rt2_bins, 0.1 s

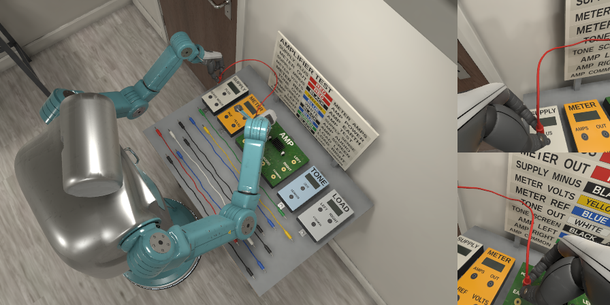R 570 -15 177, -12 41 -90, 99 -5 -15, 0, tips 15 36 124, 16 58 125, 6 45 63. L 568 217 174, -5 -45 -89, -92 -32 21, 0, tips 15 -36 124, 16 -59 125, 6 -44 65. Base. Camera 156 -425 1348, 21 30 -93, 81 -58 0

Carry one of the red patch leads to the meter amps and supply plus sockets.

0 132 146 125 134 125 132 253 128 128 128 128 128 128 128 128 128 132 128 125 123 123 123 255 128 127 128 128 129 128 128 128 128 128 128 128
